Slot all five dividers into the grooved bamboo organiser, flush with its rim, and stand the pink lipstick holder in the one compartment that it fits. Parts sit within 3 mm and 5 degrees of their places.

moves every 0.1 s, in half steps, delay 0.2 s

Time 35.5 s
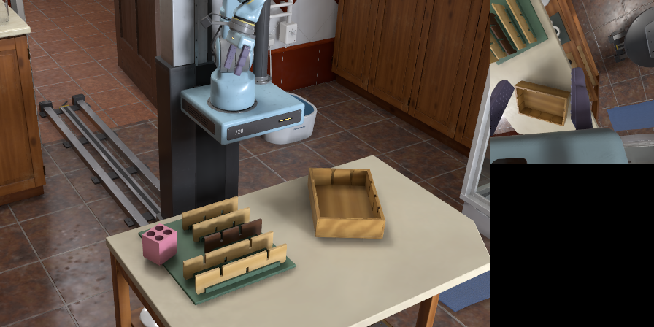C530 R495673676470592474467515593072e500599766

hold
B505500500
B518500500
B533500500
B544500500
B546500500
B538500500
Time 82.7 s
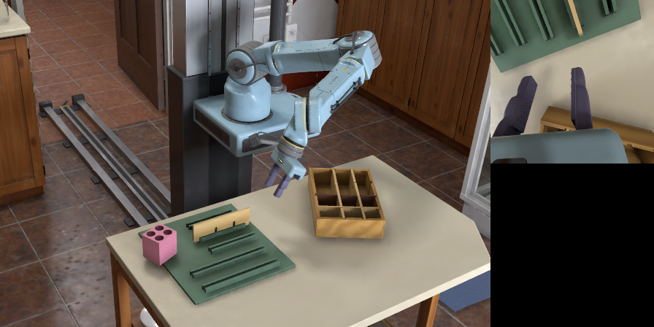C530 R520725611456587479457500590042e584665691

R434522494
R460518497499496502500
R485510500
hold
hold
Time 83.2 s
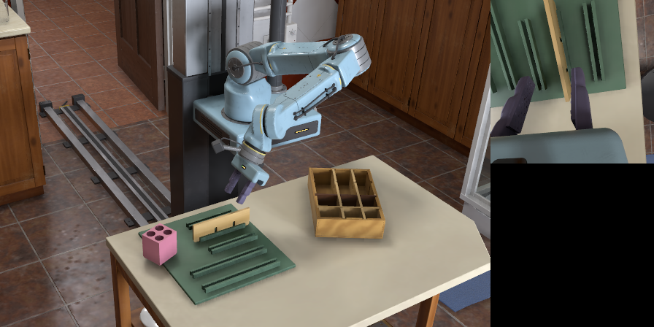C530 R498729609453583470446500584045e575665682

R500500500
R499500498500500500491
R497514490
R494530481501500502478
R490548472
R486558467501500502485
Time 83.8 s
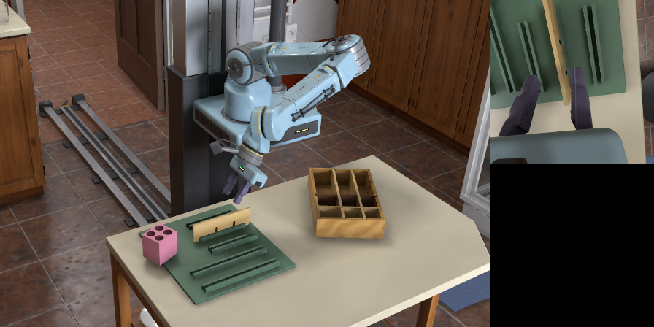C530 R497731608453583470446500584036e575666681

R485552469
R489536478
R494518487
hold
hold
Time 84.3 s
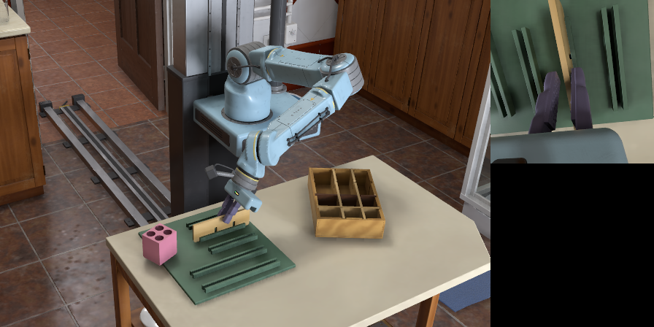C530 R494743601452583470446499584014e571676674

R500500500500500500485
hold
hold
hold
hold
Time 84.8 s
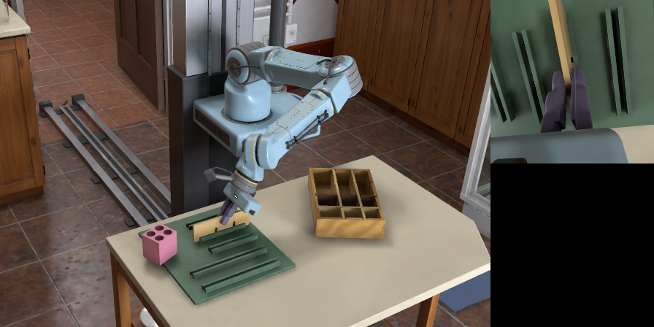C530 R494744600452583470446499584005e570677673

hold
R500476500
R501450502
R506422505
R515408508500502500500
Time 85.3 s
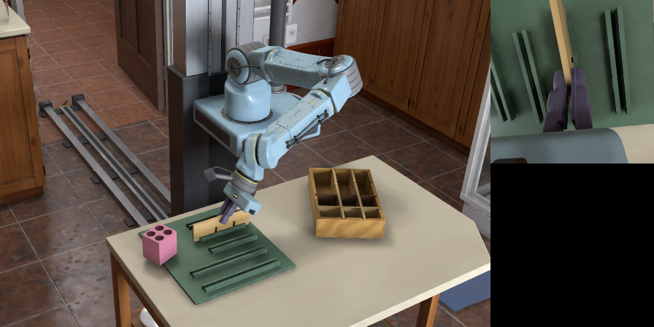C530 R494742600452583470446499584005e570676674

R545422525500510500500
R577448542500516500500
R595478554500520500500
R598494559500522500500
R603504560500522500500
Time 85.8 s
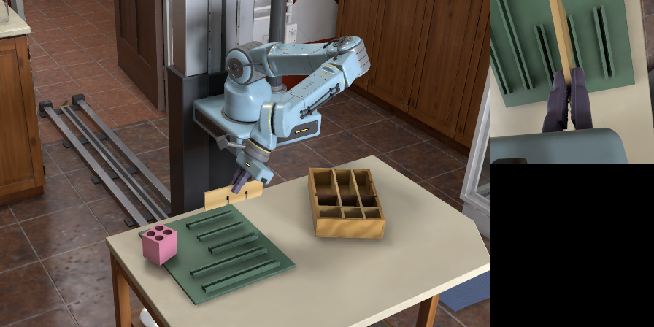C530 R503723605451583473451499587005e577666683

R605504561502522499500e562524571
R600504558502522499500
R603504560500522500500
R605504559501522502500
R605504559501522502500
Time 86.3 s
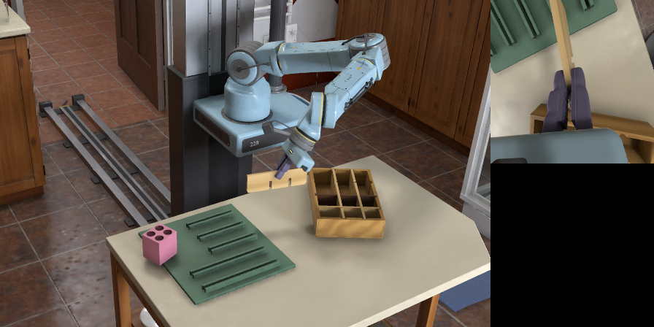C530 R531722622447583483470500595005e594671703

R605504559502522499500
R603504560501522498500
R595512554500520500500
R585520548500516500500
R562528534500510500500
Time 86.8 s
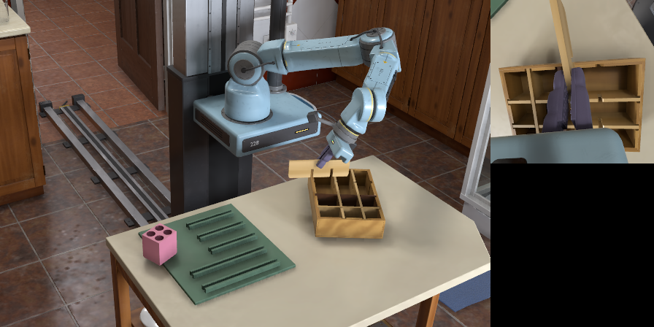C530 R559723638444583494489500599005e603672721

R537530520502506499500
R517520510
R505506503
hold
hold
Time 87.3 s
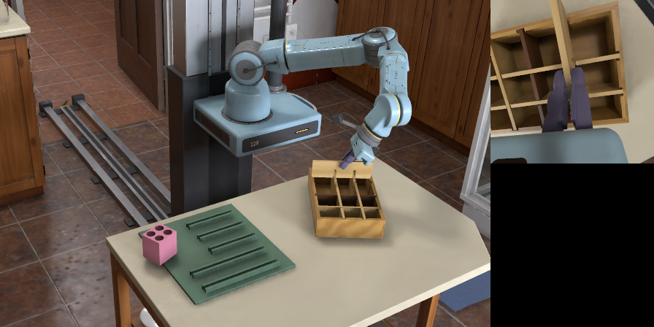C530 R573729646444583499498500600005e606675727

R504508499
R506516498
R504518499
R502514499
R500514500
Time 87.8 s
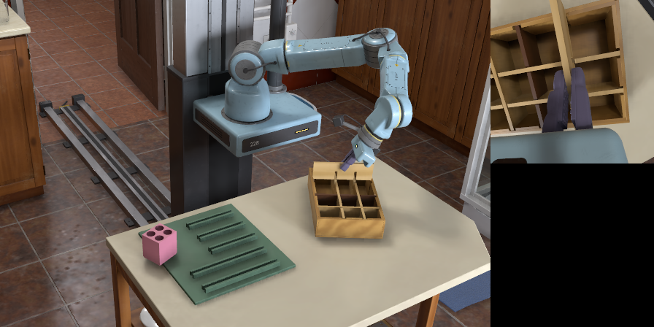C530 R574730646444583499498499600005e606676727

R500518500
R500520500
R500524500
R500524500
R500524500
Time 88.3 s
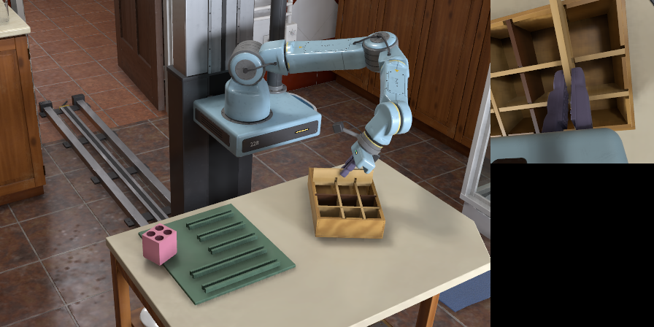C530 R574735646444583499498500600005e607679727

R500524500
R500524500
R500522500
R500520500e502516501
R500514500e502514501
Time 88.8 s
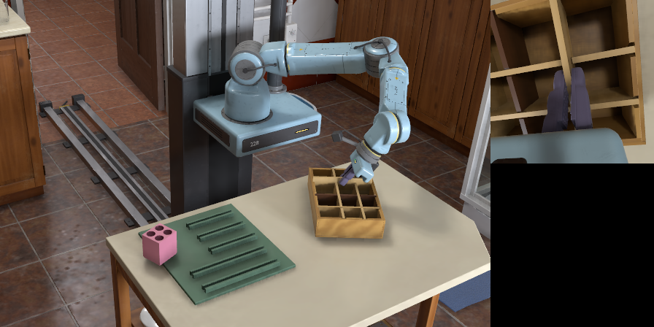C530 R574742646444583499498499600005e608683726

Re502508499
hold
hold
R500500500
hold
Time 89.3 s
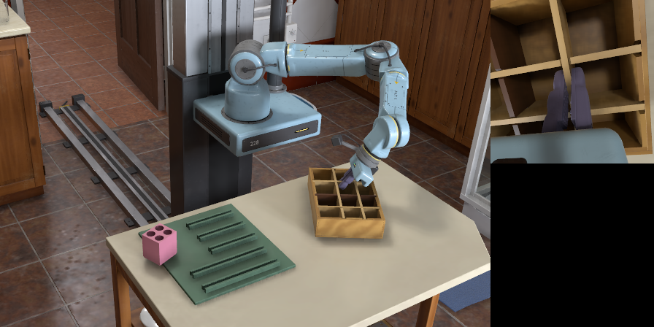C530 R574744646444583499498500600005e608685726

hold
hold
R500500500500500500510
hold
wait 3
R501484502
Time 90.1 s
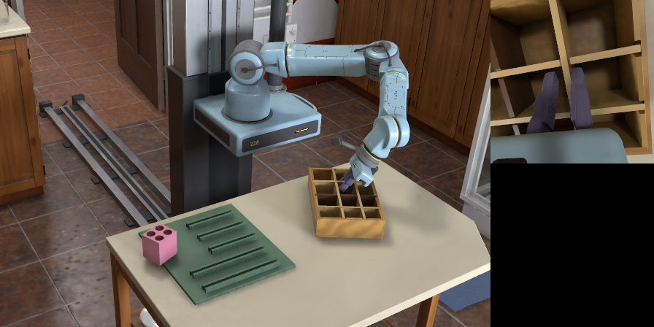C530 R574744646444583499498500600016e608685726

R500460506
R493430504
R484410494500496500506
R454424478500488500500
R422448462500482500512
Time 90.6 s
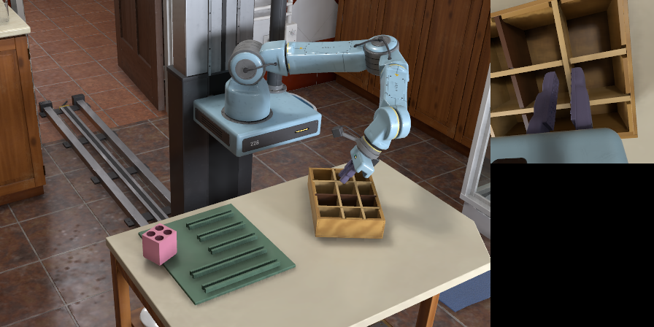C530 R574736647444583499498500600016e607679728

R402474449501478502500
R395488445501474502506
R395496445499472502500
R395496445498472501506e475494443
R395496445498474501500e469492436
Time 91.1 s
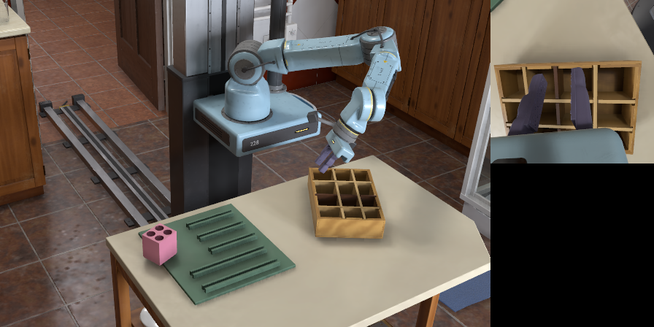C530 R553723636444583490481499598034e603672720

R392496444499474502506
R395496445499472502500
R395496445498472501506
R395498445498474501500
R398498444498474501506
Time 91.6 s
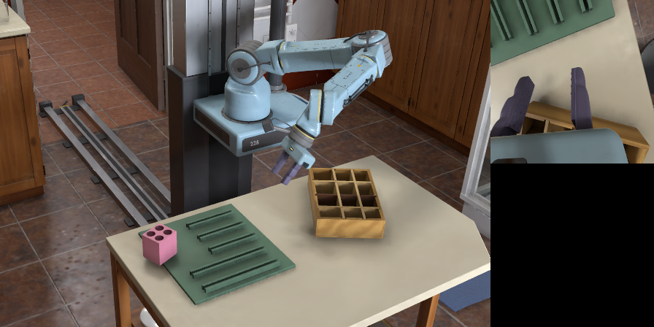C530 R525722621447582476457499590046e594668703

R396496443498472501500
R396496445498472501507
R399496446498474501500e404468436
R396496443498474501505e397472438
R396500443498474501500e389478441
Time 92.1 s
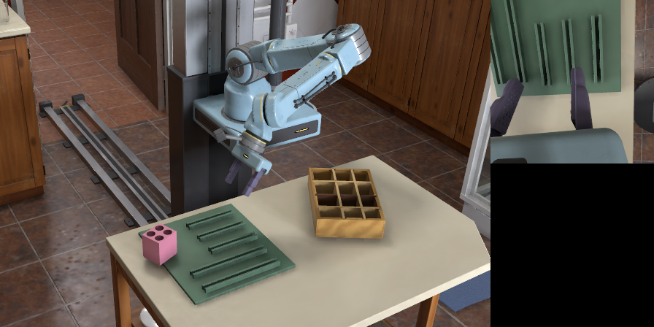C530 R496721606454581463436499577064e573658683

R398502444496474499503e386486446
R401508447498478499500
R409514452498484499500
R431520462
R453518474498496501500
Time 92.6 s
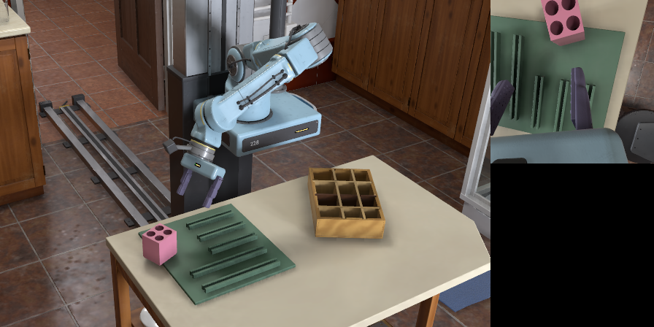C530 R468721592463580453421499561072e544654668

R479512485
hold
R499500498
hold
R499502498
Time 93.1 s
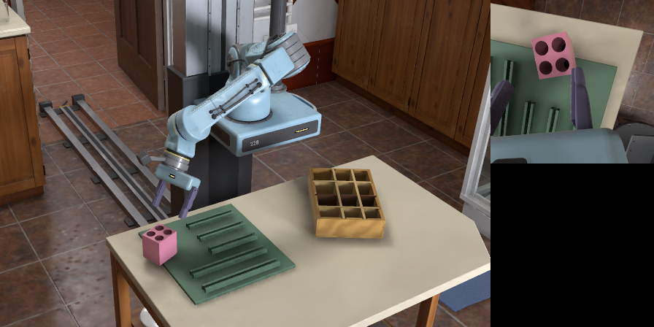C530 R456724586465580451418499557072e532658662

R496514495
R491530490500500500495
R486546481501500502500
R484554473501500502493
R488548474
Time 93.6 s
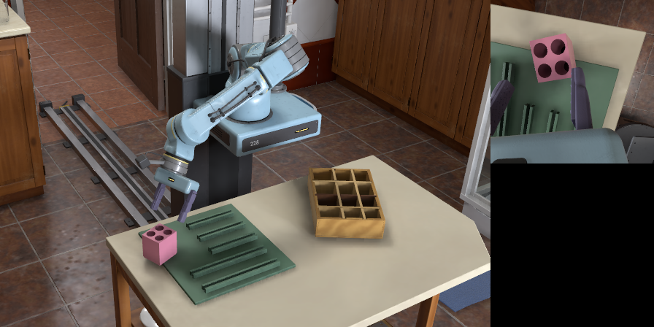C530 R455727585465580451418500557069e531660661

R494532479
R498516486
R500506494
hold
R500500500500500500460
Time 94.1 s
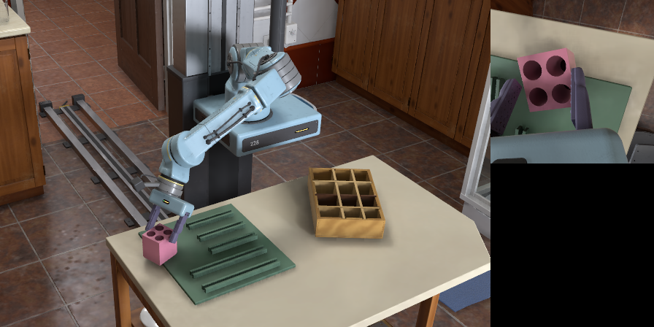C530 R453738579464579451418499557062e527670657

R500500500500500500460
R500500500500500500460
R500498500500500500460
R500500500500500500490
R500500500500500500490
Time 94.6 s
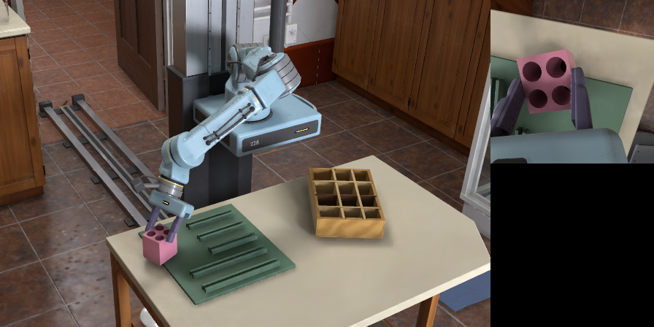C530 R453738579464579451418499557053e527670657

R500500500500500500490
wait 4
R500476500
R502452501
R512426507500498500500
R529420514500496500500
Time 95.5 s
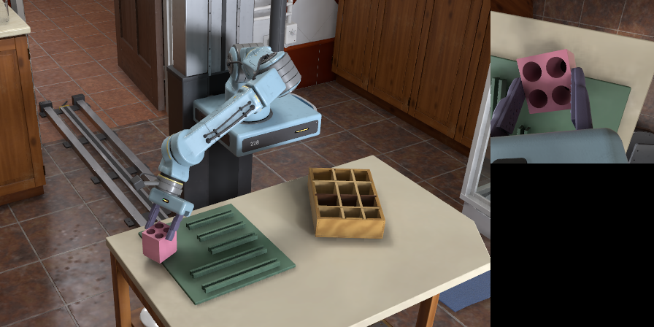C530 R453735578464579451418499558053e527669657

R559436531500490500500
R584466546500484500500e565438546
R599486553500482500500e571444552
R601496554500482500500e568448555
R604498557502482499500e565450558
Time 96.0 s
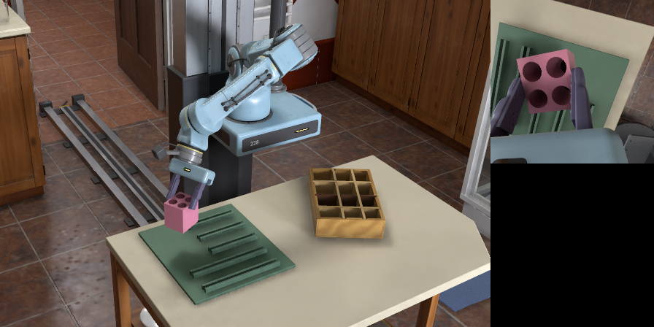C530 R467719586469579447413499550053e537654666

R602498556502482499500e559454560
R604500557501482498500e556458563
R602500556501482498500
R604498555500482500500
R599498554500482500500
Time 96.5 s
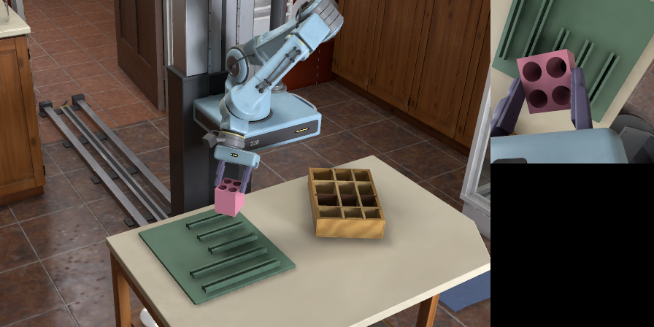C530 R495719602479580443406499534053e554641682

R599498554502482499500e547474568
R602498556502482499500
R604498555500482500500
R601498554500482500500
R602498556502482499500e534484573
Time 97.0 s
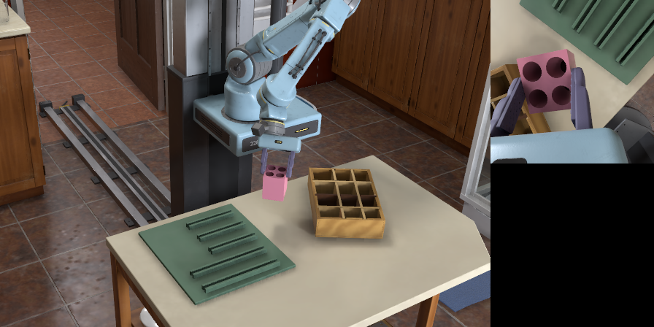C530 R523718617489580441401499517053e567632701

R602500556502482499500
R594508552499484498500
R579516544499486498500
R557524531
R537524520500496500500
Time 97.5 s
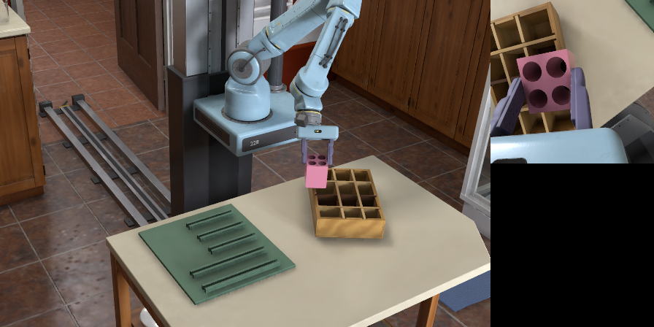C530 R550719632499580440400500501053e575628720

R517516510
hold
hold
hold
R500500500
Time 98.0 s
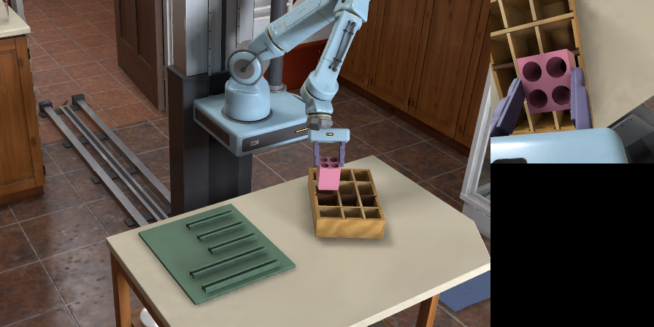C530 R557723635501580440400500498053e581631725

R498504501
R498508501498500501500
R498510501499502502500
R499512502499502502500
R499512502
R500510500
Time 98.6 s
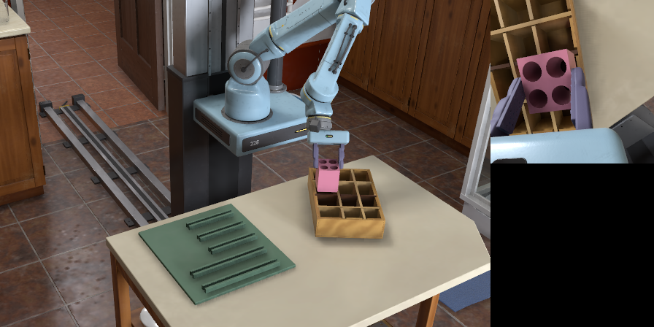C530 R556725635500580439400499499053e582633725

R500510500
R500510500
R500512500
R498512501
R500510500
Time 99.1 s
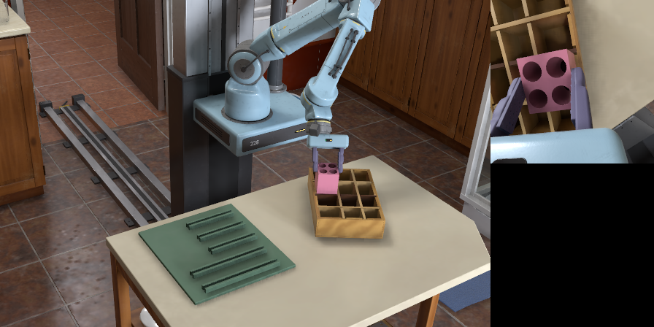C530 R556728636500579439400499499053e585636724

R500510500
R500512500
R500512500
R500510500
R500510500
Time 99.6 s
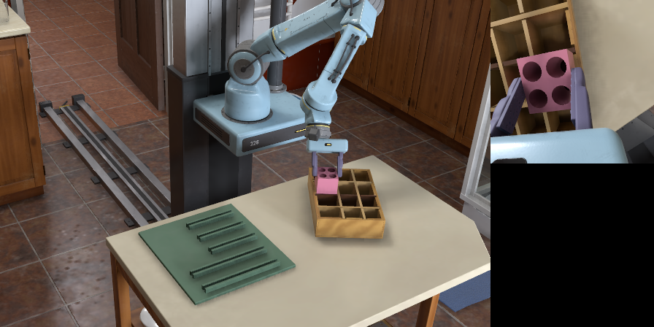C530 R556731636500579439400499499053e587639723

R500510500
R498510501
R498512501
R500512500
R500510500
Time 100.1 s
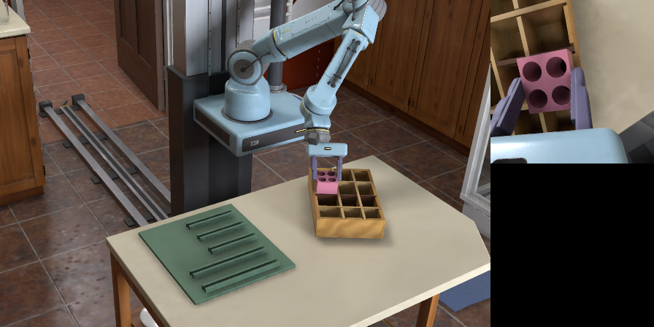C530 R556734636500579439400499499053e589642722

R500510500
R498512501
R498512501
R498510501
hold
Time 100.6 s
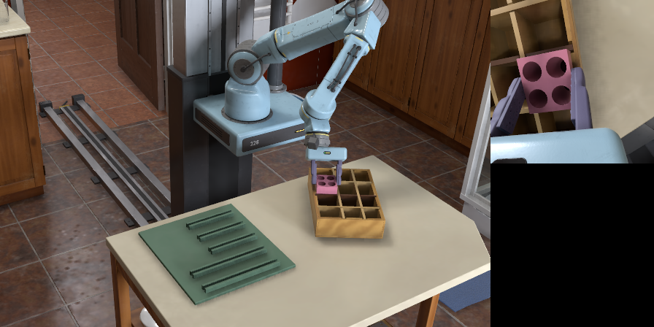C530 R556737636500579439400499499053e591646721

hold
R500502500500500500510
hold
hold
hold
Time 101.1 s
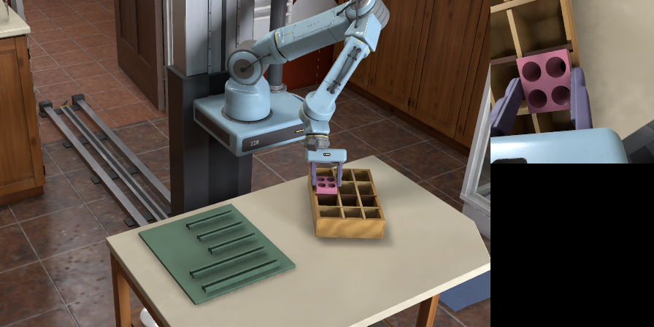C530 R556738636500579439400499499060e592647720

hold
R498484501
R494462502
R492434509e465438529
R490414517
R489410532
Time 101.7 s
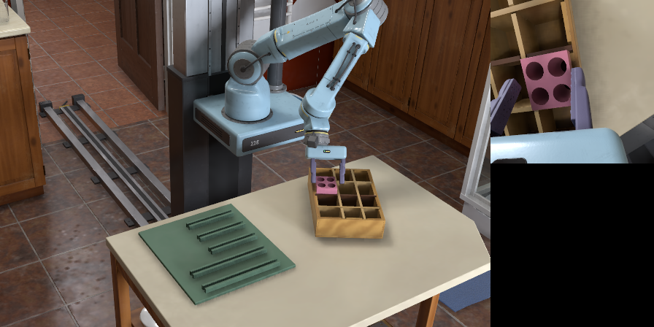C530 R556734636500579439400499499063e589643721

R481418543
R484436544
R487456533
R493476519
hold
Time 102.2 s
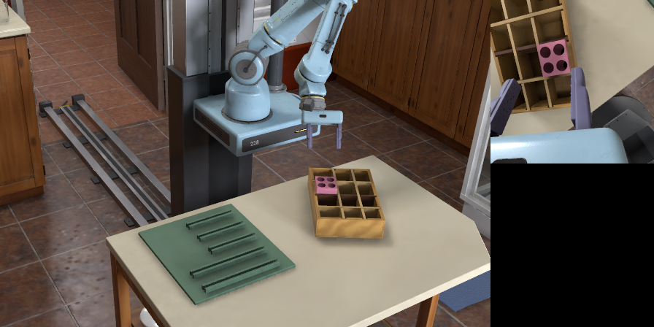C530 R552713645500579439400499499063e572620735

hold
hold
hold
hold
hold
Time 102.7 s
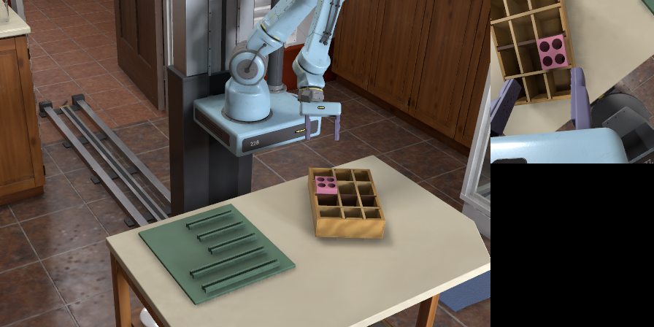C530 R551710647500579439400499499063e568616738

hold
hold
hold
hold
hold
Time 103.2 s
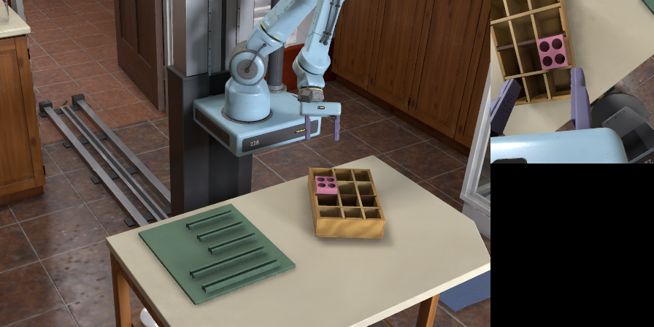C530 R551710647500579439400499499063e568616738

hold
hold
hold
hold
hold
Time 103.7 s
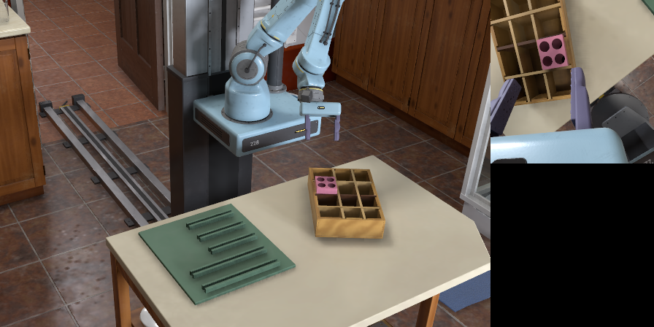C530 R551710647500579439400499499063e568616738

done
